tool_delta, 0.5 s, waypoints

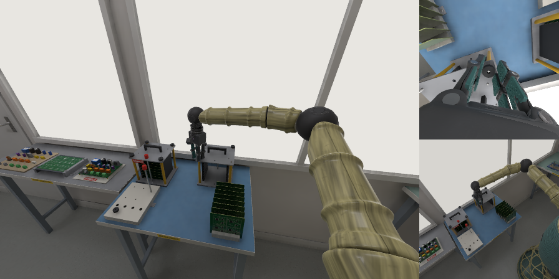R -64 490 713, 0 100 0, -69 0 72, 28. Base. Camera 1555, 0 48 88, 100 0 0

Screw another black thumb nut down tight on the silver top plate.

R495500500500500500500 B500500500
